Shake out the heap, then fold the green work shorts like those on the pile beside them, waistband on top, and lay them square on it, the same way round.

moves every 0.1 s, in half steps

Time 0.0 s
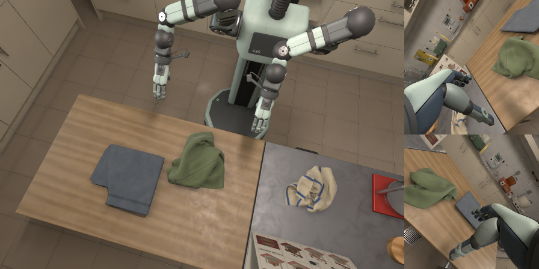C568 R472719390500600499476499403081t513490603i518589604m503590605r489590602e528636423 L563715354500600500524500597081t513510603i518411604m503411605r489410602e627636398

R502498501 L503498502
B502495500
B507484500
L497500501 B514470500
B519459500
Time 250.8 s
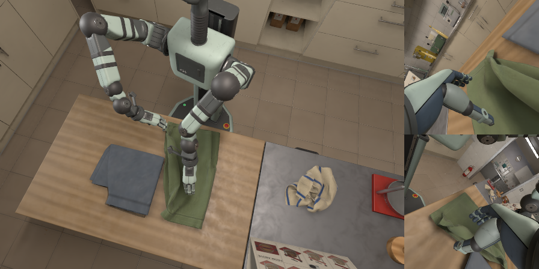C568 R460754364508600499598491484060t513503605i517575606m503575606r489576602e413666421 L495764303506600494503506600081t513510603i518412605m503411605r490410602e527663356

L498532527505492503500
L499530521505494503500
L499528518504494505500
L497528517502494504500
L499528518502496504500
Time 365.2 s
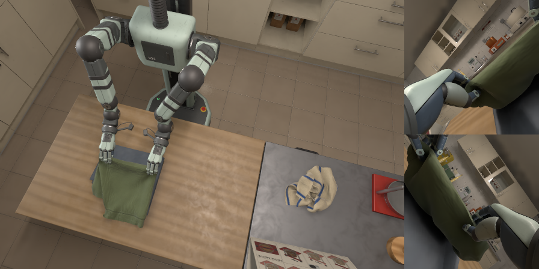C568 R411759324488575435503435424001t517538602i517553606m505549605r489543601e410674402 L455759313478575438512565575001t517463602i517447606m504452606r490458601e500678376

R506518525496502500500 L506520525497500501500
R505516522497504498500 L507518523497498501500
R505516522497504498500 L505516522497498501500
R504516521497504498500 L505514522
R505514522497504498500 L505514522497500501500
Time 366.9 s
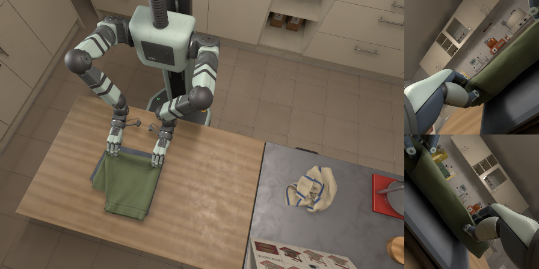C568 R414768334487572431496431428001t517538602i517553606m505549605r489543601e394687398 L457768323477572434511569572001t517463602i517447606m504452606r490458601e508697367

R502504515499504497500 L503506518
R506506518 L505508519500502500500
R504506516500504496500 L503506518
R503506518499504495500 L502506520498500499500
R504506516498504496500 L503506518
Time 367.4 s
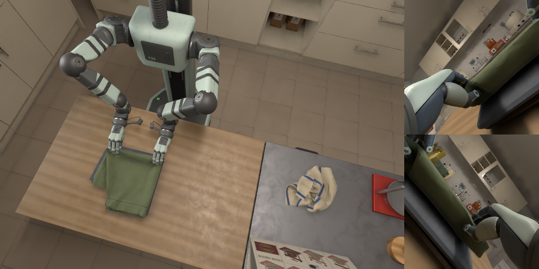C568 R414770338487572432491431428001t517538602i517553606m505549605r489543601e386693399 L458770327477572434512569571001t517463601i518447606m504452606r490458601e514705365

R505506515499504497500 L505506519
R504506516499504497500 L503506518
R505506519498504496500 L503506518
R504506516500504496500 L503506518
R503502511 L503504514
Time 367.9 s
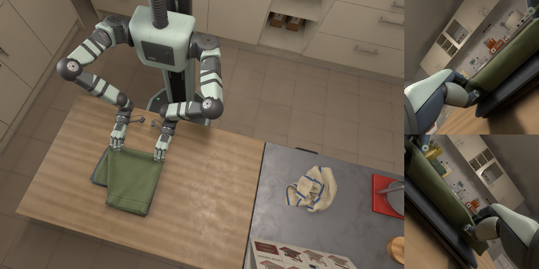C568 R415772341487572432487431429001t517538602i517553606m505549605r489544601e379701400 L459772330477572434511569571001t517463602i518447606m504452606r490458601e520713365

R500498504498502499500
hold
R501500503500500500500
hold
hold
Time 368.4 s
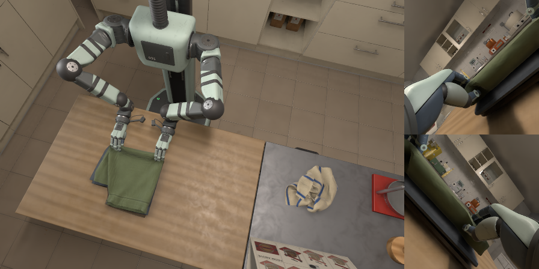C568 R415772342487572432486431429001t517538602i517553606m505549605r489544601e379702400 L459772331477572434511569571001t517463602i518447606m504452606r490458601e521714365

hold
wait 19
R501498505t502533477i499471486 L501498505500502500500t502468479i499528486r500503499
R500498507t500524486i499477491m499491496r501499499 L500498507t500477487i499522491m500510494r500500499
R500498507t497503498i500491497m499499499r500506500 L499498509t497497499i500509497m500500498r499493501
R503498507t496493502i500496499m499500500r500505501 L502498508t495507502i500504499m500498499r499492501
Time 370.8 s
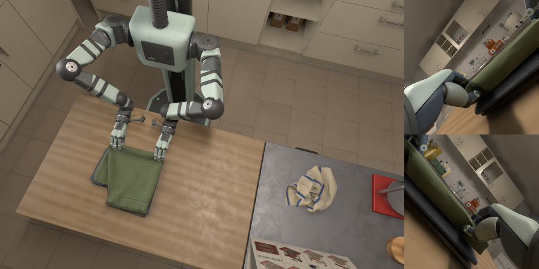C568 R415772343487572432486431429003t517535603i518552606m503550605r489548602e378702401 L459772332477572434512569571004t517465602i518447606m504450606r490454602e521714365

R503498507t495489502i499500499m500504500r500508500 L502496508t494512502i499500499m500495499r500490501
R500496507t495493501i499499499m500501500r500503500 L502496508t495509502i499502499m500499499r500495500
R500496507t496492500i499503499m500504500r500505500 L500496507t496510501i500498500m500496500r500495500
R503496507t497496500i500501500m500501500r500501500 L500496507m500498500r500498500
R503494507t498493500i500504500m500504500r500504500 L500494507t500505500i500495500m500495500r500495500
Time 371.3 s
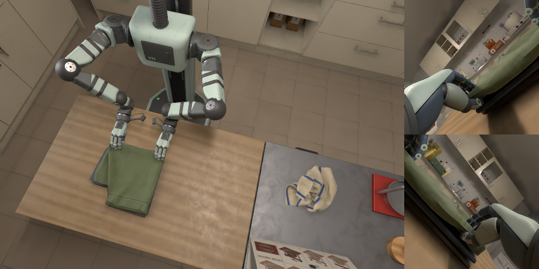C568 R416772344487572432486431429018t511523605i517553605m503553605r489554602e377703401 L460772333477572434512569571020t511479605i518447605m504446605r490445602e523715365

R503492507t501499500i500502500m500502500r500502500 L501492510t501499500i500498500m500499500r500499500
R502490508t502498500i500505500m500505500r500505500 L501490510t502501500i500495500m500496500r500496500
R503486511t502496500i500507500m500507500r500507500 L502488513t501504500i500493500m500494500r500494500
R505480515t501492500i500510500m500510500r500510500 L502480515t501508500i500490500m500491500r500491500
R506476518t500490500i500511500m500511500r500511500 L504476521t500510500i500489500m500489500r500489500
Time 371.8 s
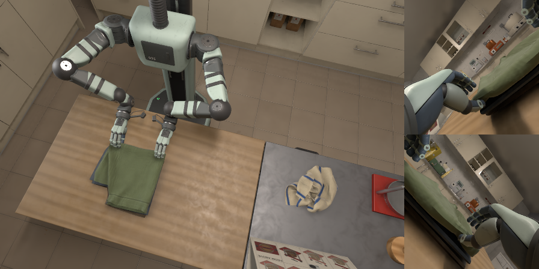C568 R416768346487572432486431429035t513516605i517563605m503563605r489564602e372705404 L460768335477571434512569571035t512484605i518437605m504437605r490437602e528718366

R505472522t500490500i500511500m500510500r500510500 L504472524t500510500i500490500m500490500r500490500
R507472523 L504472524
R505482515 L502482515
hold
hold
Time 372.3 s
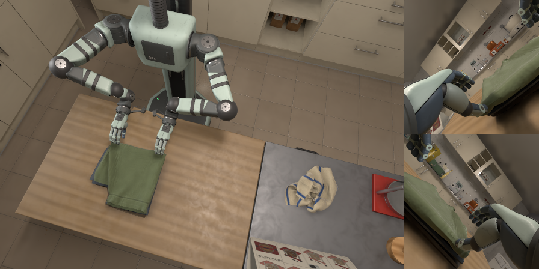C568 R417764350487572432486431429051t512508605i517572605m503571605r489572602e366709408 L461764339477571434512569571051t512492605i518428605m504429605r489428602e536723368

hold
L501496503
Le498478496
Le494458494
Le491450495
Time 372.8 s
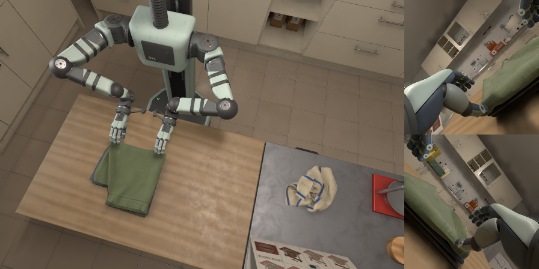C568 R417764350487572432486430430051t512508605i517572605m503571605r489572602e366709408 L461764339476571434512570571052t512493605i518428605m504429605r489428602e535719368

Le489450495
L501498503500498500500e489456498
Le487456499
Le482454499
R496492502503498499500 L503494499503502499500
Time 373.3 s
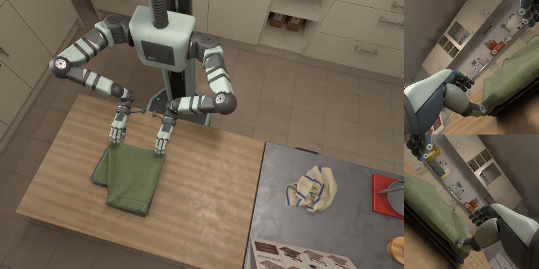C568 R417764350487572432486431429051t512508605i517572605m503571605r489572602e366709408 L461764339477572434512569571052t512493605i518428605m504429605r489428602e532706367

R486482501507498497500 L510486495505506499500e505450508
R479474499510498495500 L516478493507510497500
R477472500513498494500 L518476494508510498500
R477474500513496494500 L514480497509510496500
R477474500513496494500e460524543 L512480496509510496500
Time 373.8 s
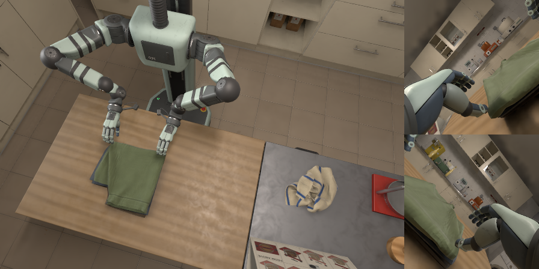C568 R412757349493580440485439422051t512508605i517572605m503571605r489572602e357705417 L465759337474577442521563574052t512493605i518428605m504429605r489428602e533689371

R477472500512498496500e463548541 L520480491509508496500
R469476500512498496500e475522534 L523480488508506495500
R472478499512496496500e480494530 L525478485508508495500e390410566
R473482498513492498500 L527482486505510496500
R473486495511488502500 L527482486502510497500e483484513
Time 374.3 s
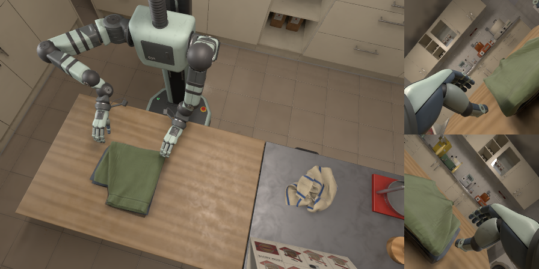C568 R403752349498586450487450414051t512508605i517572605m503571605r489572602e349709428 L471755334473582449530557576052t512493605i518428605m504429605r489428602e508663385

R469488493510486503500 L527488486505512496500e524498498
R465488493512484503500 L530490485505514496500e535500496
R462488493512484503500 L530492485505516496500
R461488495512484503500 L529492487505516496500
R461490495512484503500 L529492487504514493500
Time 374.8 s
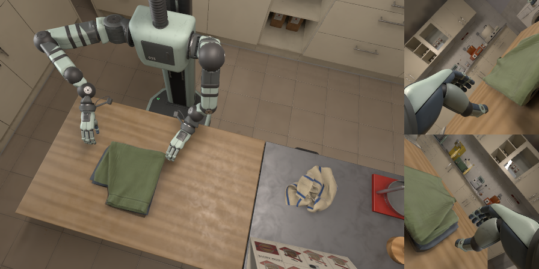C568 R393750347502592460502460408051t512508605i517572605m503571605r489572602e344708439 L478753330471586457543552574052t512493605i518428605m504429605r489428602e517662385

R459490494512484503500 L530492485504514493500
R459490494513482501500 L530492485506514494500
R459490494513482501500 L530492485506514494500
R460490492512484503500 L530492485506514494500
R460490492512484503500 L530492485506514494500
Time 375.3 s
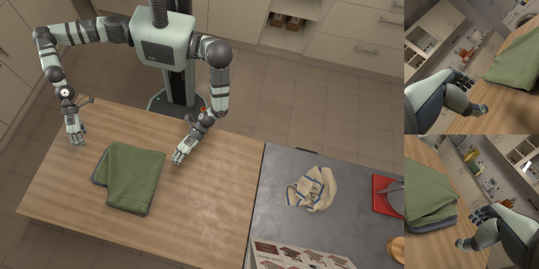C568 R381747345506596472518472406051t512508605i517572605m503571605r489572602e343705443 L486751325471590466556545570052t512493605i518428605m504429605r489428602e523661387

R461490495512484503500 L529492487504514493500
R463490496512486503500 L526492488504514493500
R476492497508490502500 L519494493
L508498498
L503500502500500500500
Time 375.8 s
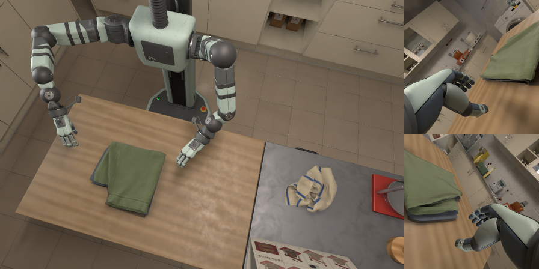C568 R374746344506598480528479406051t512508605i517572605m503571605r489572602e343703442 L491750323472591470563541566052t512493605i518428605m504429605r489428602e526661387

hold
hold
hold
hold
hold
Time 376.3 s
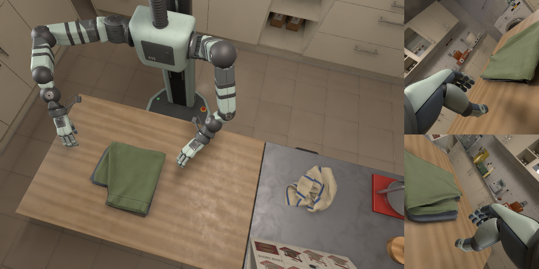C568 R374746344506598480527479406051t512508605i517572605m503571605r489572602e343703442 L491750323472591470563540566052t512493605i518428605m504429605r489428602e526661387

hold
hold
hold
hold
hold
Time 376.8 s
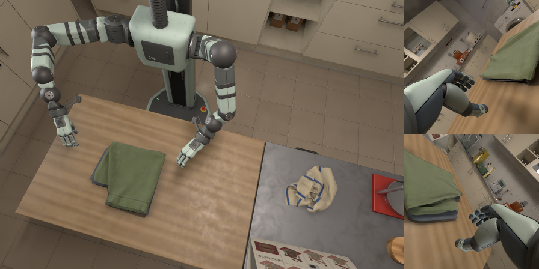C568 R375746344506598480527479406051t512508605i517572605m503571605r489572602e343703442 L491750323472591470563540566052t512493605i518428605m504429605r489428602e526661387

done
